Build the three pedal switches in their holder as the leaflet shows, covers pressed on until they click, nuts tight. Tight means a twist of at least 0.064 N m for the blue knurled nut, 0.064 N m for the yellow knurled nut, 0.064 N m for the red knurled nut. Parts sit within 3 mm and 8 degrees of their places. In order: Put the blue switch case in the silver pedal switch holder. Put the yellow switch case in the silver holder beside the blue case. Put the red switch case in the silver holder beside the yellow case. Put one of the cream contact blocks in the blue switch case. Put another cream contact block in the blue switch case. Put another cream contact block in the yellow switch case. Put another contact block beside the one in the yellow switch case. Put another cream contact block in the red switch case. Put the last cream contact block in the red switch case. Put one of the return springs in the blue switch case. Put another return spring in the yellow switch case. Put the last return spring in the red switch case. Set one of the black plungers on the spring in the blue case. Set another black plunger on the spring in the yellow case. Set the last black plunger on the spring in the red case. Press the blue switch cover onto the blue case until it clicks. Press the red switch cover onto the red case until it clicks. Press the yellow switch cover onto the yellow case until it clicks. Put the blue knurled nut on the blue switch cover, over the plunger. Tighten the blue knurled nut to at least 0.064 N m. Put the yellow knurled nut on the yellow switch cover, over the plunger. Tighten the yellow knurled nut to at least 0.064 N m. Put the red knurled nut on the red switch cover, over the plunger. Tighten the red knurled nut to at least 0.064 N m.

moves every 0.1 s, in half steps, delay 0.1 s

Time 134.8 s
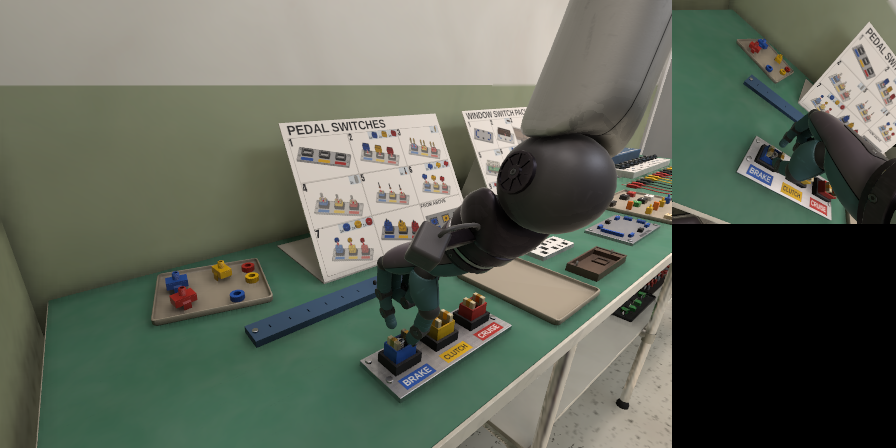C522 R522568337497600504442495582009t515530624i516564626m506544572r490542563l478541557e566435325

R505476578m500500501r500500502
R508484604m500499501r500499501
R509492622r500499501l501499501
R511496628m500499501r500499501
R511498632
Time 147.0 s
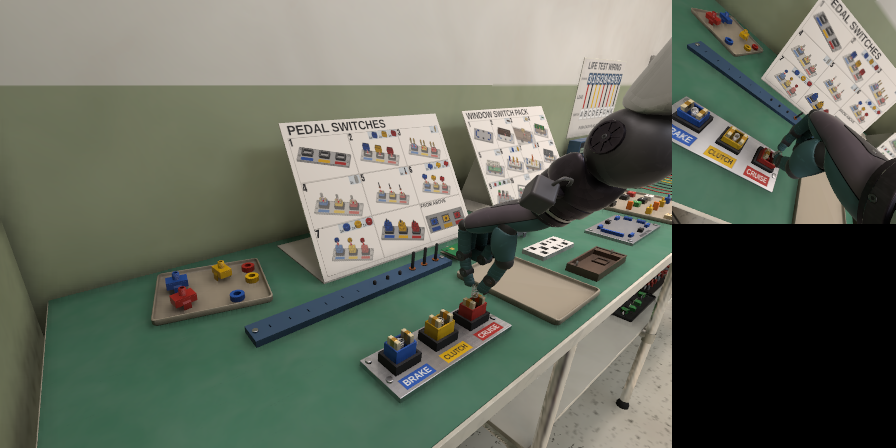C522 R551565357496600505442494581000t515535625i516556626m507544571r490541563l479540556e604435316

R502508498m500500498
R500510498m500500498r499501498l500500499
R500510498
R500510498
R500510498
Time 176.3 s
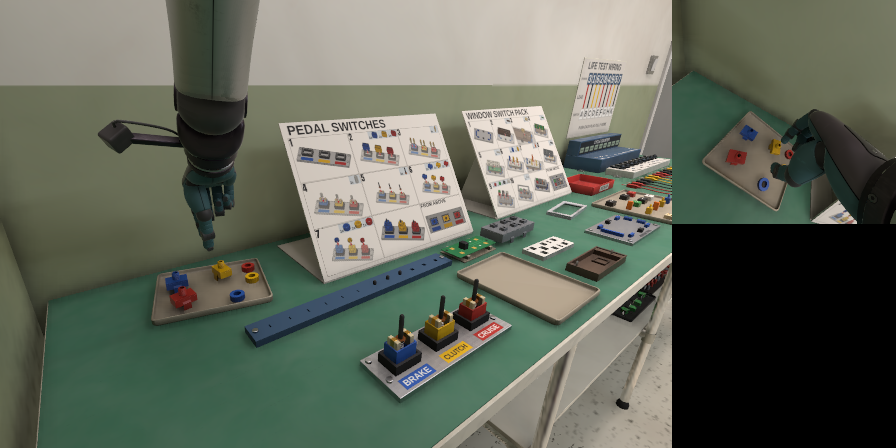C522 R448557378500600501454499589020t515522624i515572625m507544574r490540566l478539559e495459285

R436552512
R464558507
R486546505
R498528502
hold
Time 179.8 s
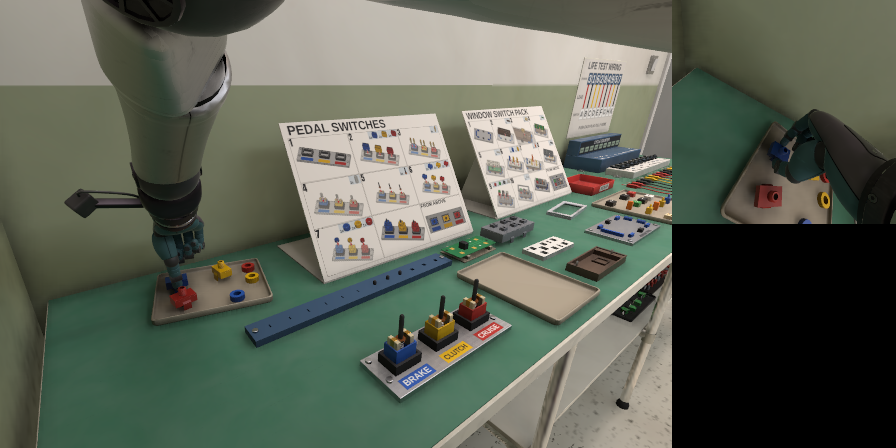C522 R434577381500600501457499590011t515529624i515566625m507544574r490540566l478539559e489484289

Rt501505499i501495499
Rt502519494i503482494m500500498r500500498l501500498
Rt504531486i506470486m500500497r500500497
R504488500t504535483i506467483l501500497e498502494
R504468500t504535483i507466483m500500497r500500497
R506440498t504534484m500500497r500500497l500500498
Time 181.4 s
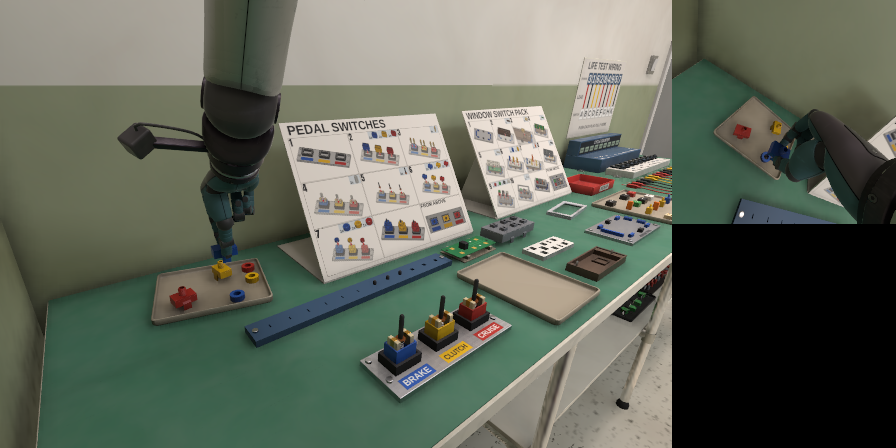C522 R463556366499600501452499588006t515533624i515563625m507545564r490541557l478541552e504444287

R620498439500492500500
R620498439500492500500m500500499r500502499l500501499
R618496439500492500500
R616496437498492500500e622464545
R616498437498494500500
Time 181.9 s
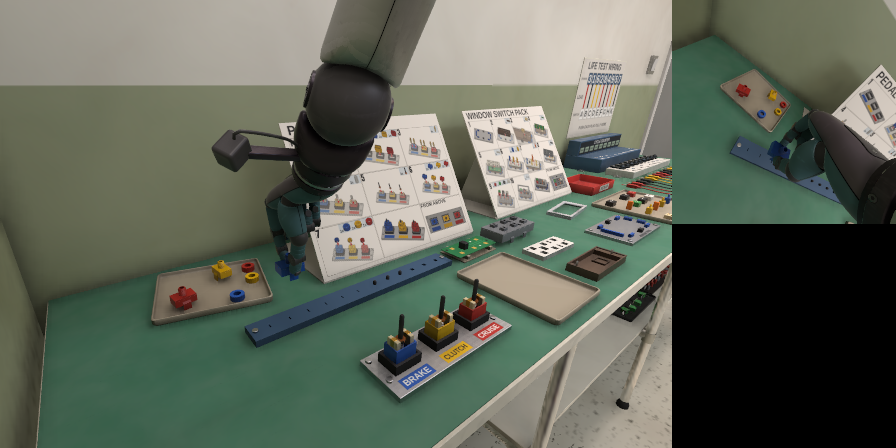C522 R489556354500600501448499585006t515533624i515563625m507545563r490543556l478542551e533427303

R618500439498494500500
R618500441500494500500
R610502444500494500500
R596502450498494500500
R575510461
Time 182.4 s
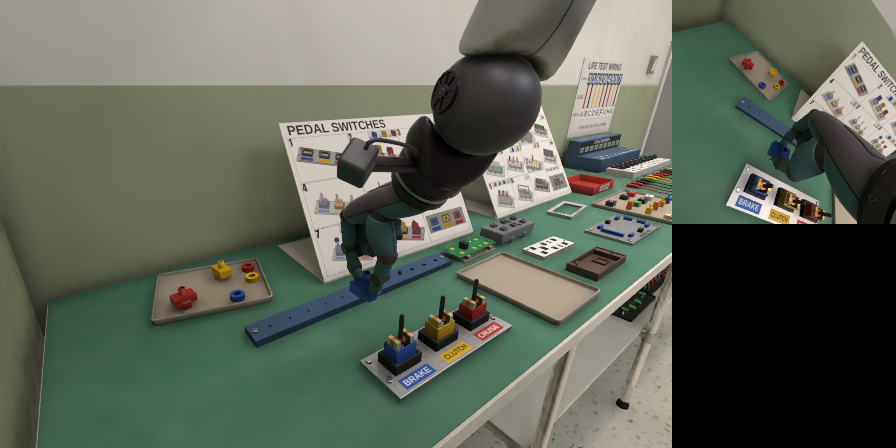C522 R513556341500600501444499583006t515533624i515563625m507545562r490543555l478542551e556422307

R547520476
R525524485500498500500
hold
R504506498500500500500
hold
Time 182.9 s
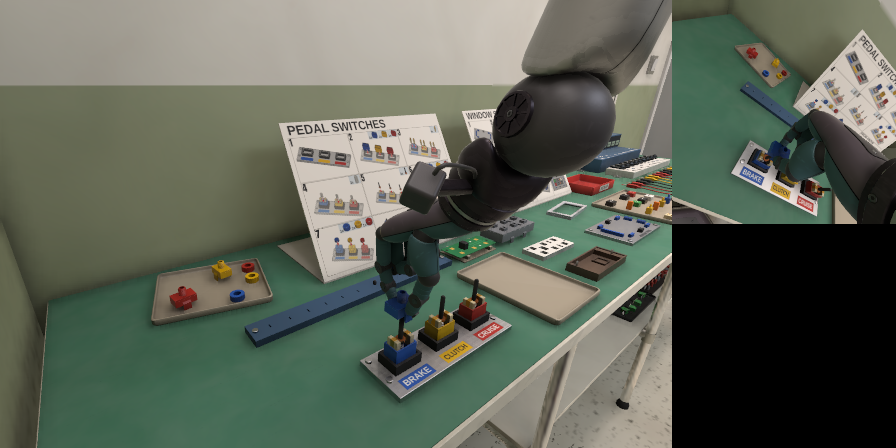C522 R521560337500600501442499582006t515533624i515563625m507545562r490543555l478542551e563423311

hold
hold
hold
hold
R502500498
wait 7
R500500498
hold
hold
hold
hold
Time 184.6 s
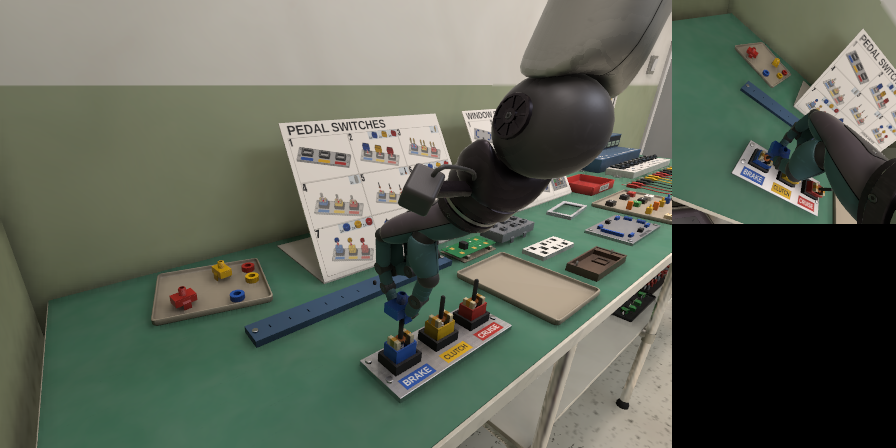C522 R521560337500600501442499582006t515533624i515563625m507545562r490543555l478542551e563424312

R504500498
R506502496
R506506496
R504510496
R502512498
R500512500
R500512500
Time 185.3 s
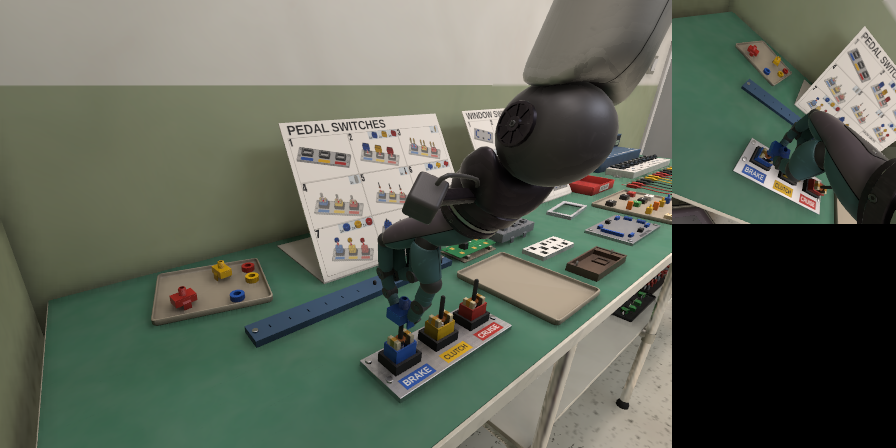C522 R522562336500600501442499582006t515533624i515563625m507545562r490543555l478542551e563425314

R502514500
R502514498
R502512500
R502512498
R502512500
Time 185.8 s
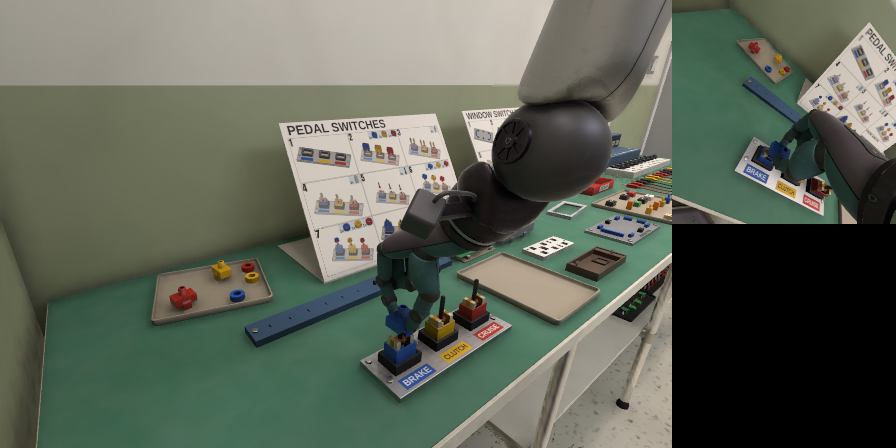C522 R522565336500600501442499582006t515533624i515563625m507545562r490543555l478542551e562428317

R502514500
R500514500
R500514498e505516518
R500512498e505516516
R502512498e505516516
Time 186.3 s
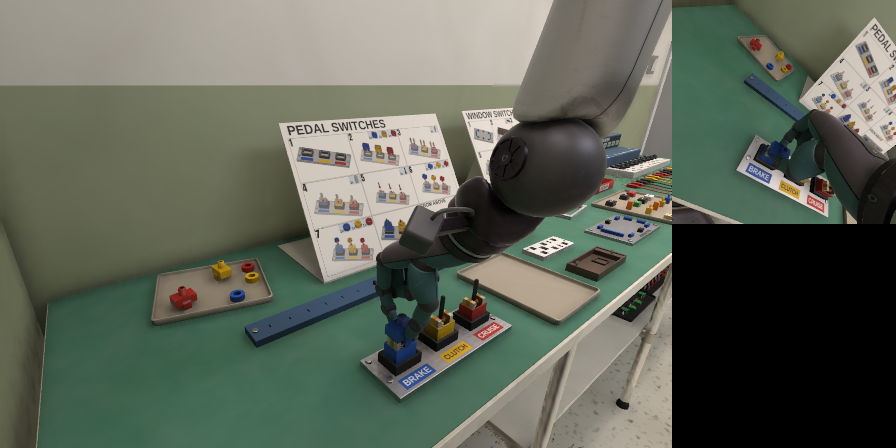C522 R522568336500600501442499582006t515533624i515563625m507545562r490543555l478542551e561431320

R502512500e499514514
R502510500
hold
hold
hold
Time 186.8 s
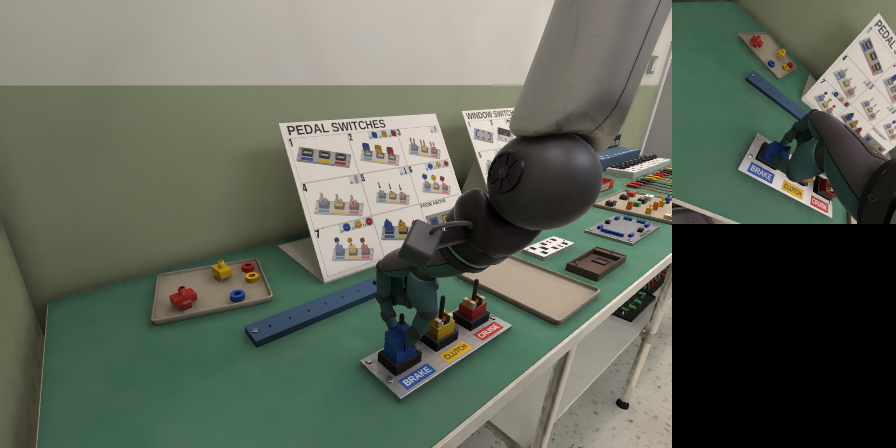C522 R522570336500600501442499582006t515533624i515563625m507545562r490543555l478542551e562434323

R500506498
R500512498
R500516498
R500518498
R500520498
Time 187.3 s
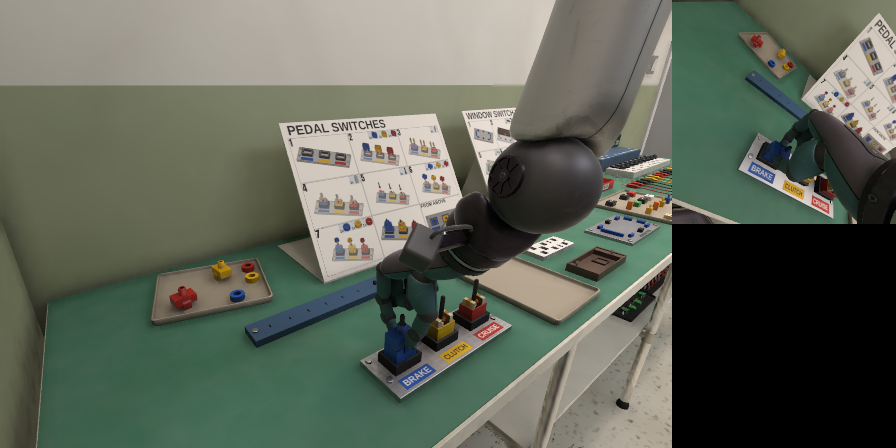C522 R522571336499600501442499582006t515533624i515563625m507545562r490543555l478542551e561434324

hold
R502518498498500500500
hold
R502512498
R500504498
R500500498
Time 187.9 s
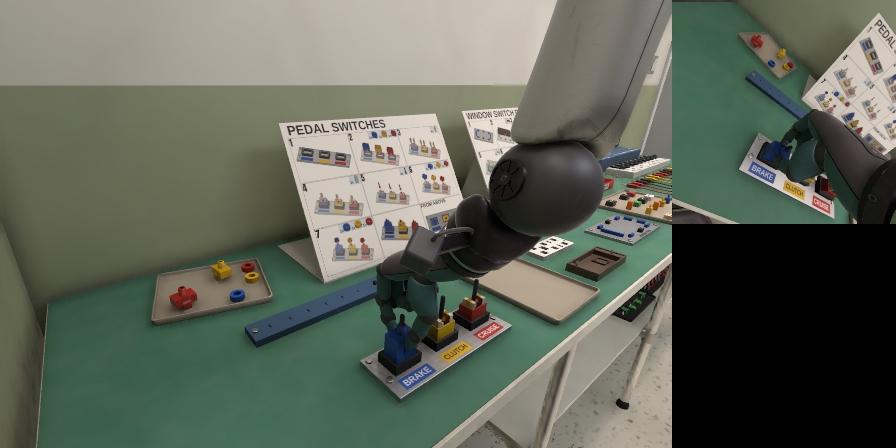C522 R522571336499600501442499582006t515533624i515563625m507545562r490543555l478542551e561435324

R500498498
hold
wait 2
Rt502518494i503482494
R502498500t500499500i500499500
Rt500498500i500502500
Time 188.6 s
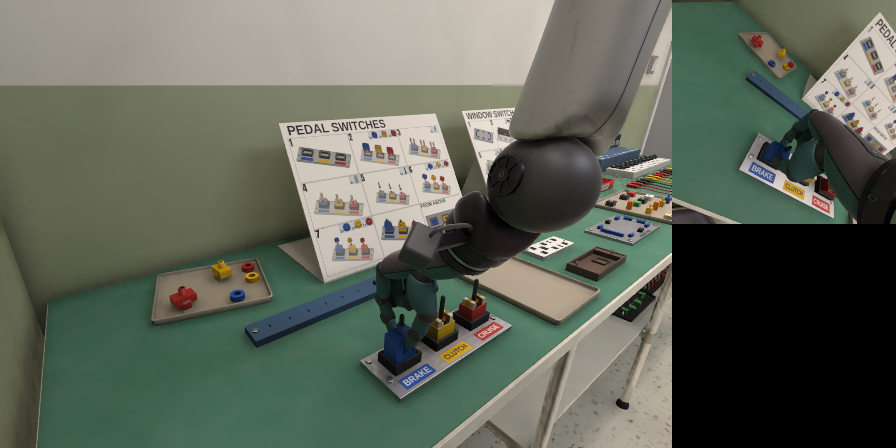C522 R522571336499600500443499582007t515532624i515563625m507545562r490543555l478542551e561434323

Rt500496500i500504500
Rt500491500i500508500m500500502r500499502l500499501
Rt500490500i500509500m500499506r500496504l501497503
Rt500494500i500504500r500499505l501498506
Rm499500506r500499503l500499504
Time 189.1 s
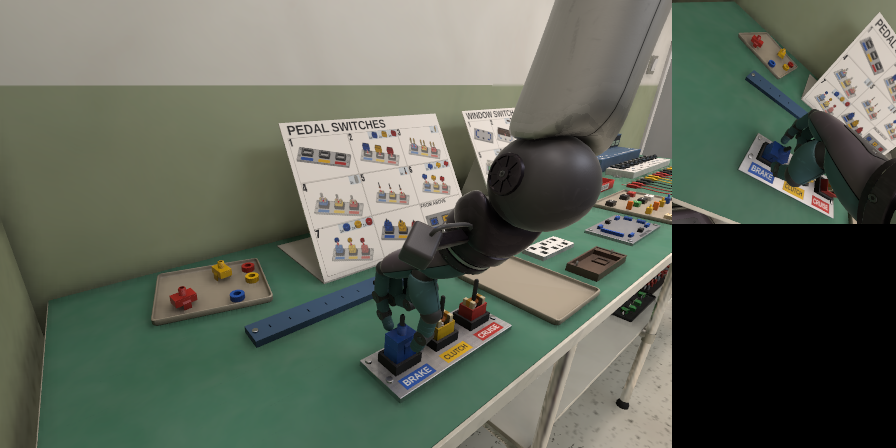C522 R522570336499600500442499582021t515522624i515572625m507544566r490541558l478540553e561434323

R500488498t500501500m499500506r500500506l500500503
R502468498l500500502
R500448498m500499504r500499505
R496436500r500500502l500500502
R478438507
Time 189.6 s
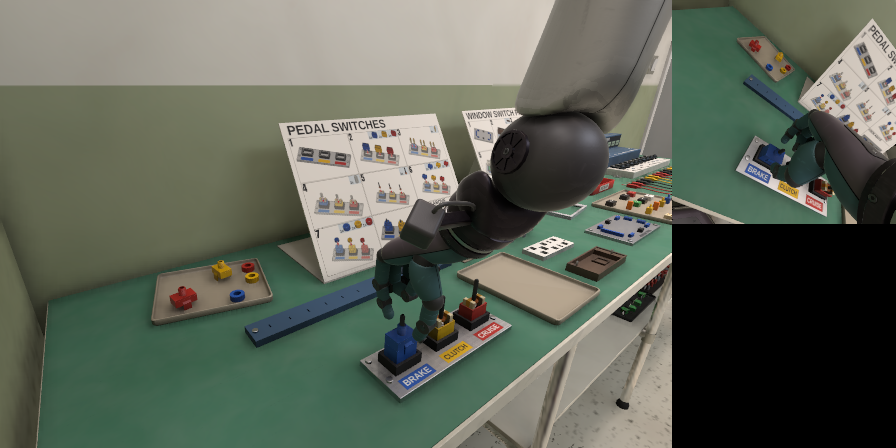C522 R522565336499600500443499582021t515522624i515572625m506543573r490540565l478540557e562430319

R451450518500498500500
R419466531500496500500l501500501
R396480542500494500500
R380490547500492500500
R374496549500492500500l500499501
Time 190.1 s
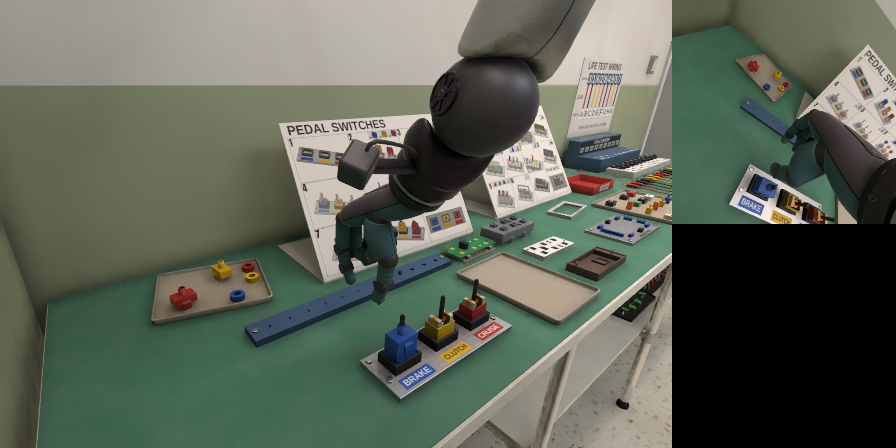C522 R508556342500600500441500580020t515522624i515572625m506543574r490540566l479540559e556422308

R374498549500492500500
R374498551500492500500
R374496551502492502500
R374496549502492502500
R374498549502492502500
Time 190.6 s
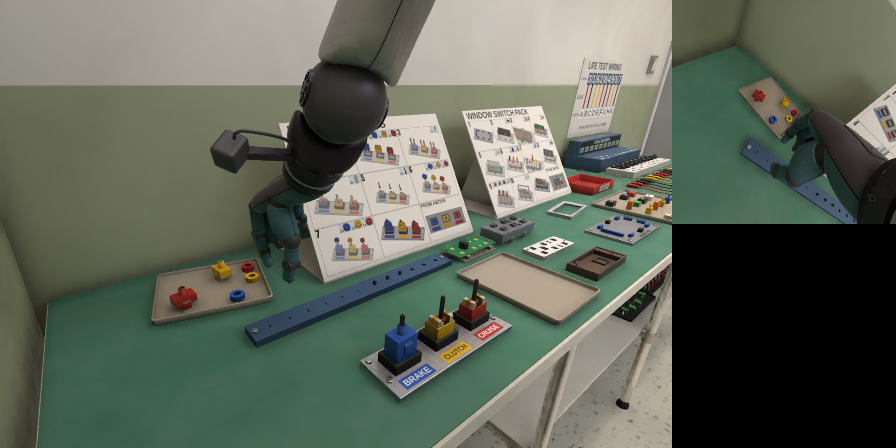C522 R480556353500600500436500577020t515522624i515572625m506543574r490540566l478539560e537428306

R374498549502492500500
R376500549502492500500
R376504549
R390518544500494502500
R409538536500494502500
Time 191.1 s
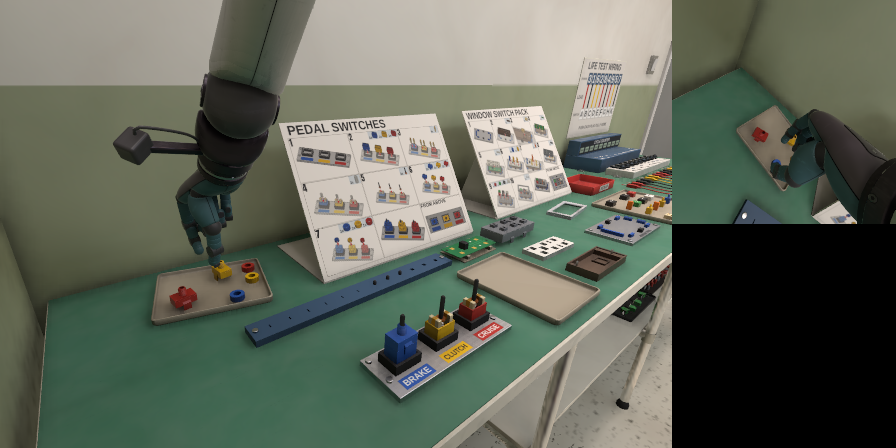C522 R453557364500600500432500573020t515522624i515572625m506543574r490540566l478539560e515439300

R439552526
R467556515
R488546506
hold
hold
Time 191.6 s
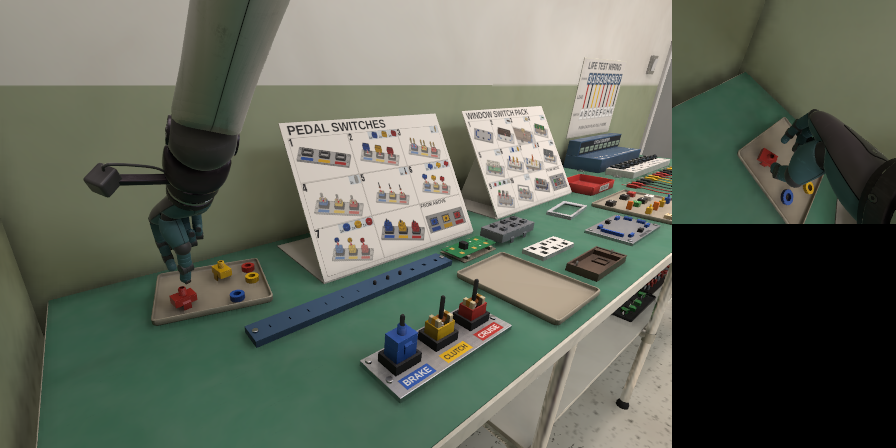C522 R442567368500600500430500571020t515522624i515572625m506543574r490540566l478539560e505454302

hold
R502500500
hold
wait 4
R502518498
R500536498502500500500
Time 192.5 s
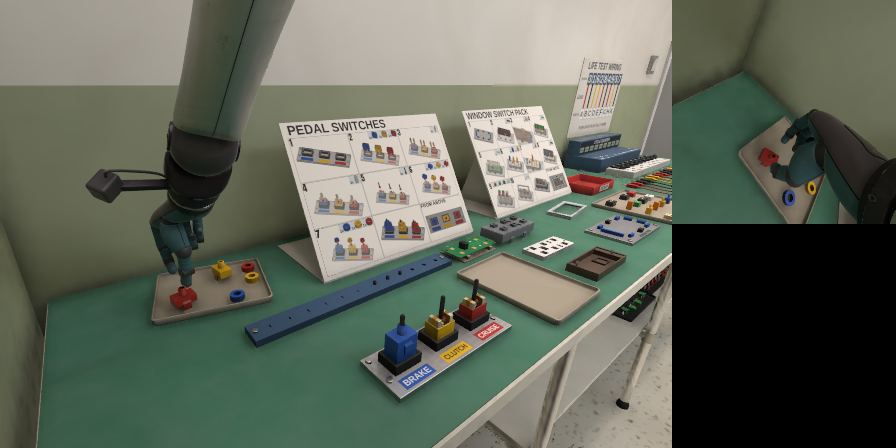C522 R442568369499600500430499571020t515522624i515572625m506543574r490540566l478539560e505455303

R502550498
R502546500
R502530500
hold
R502502500
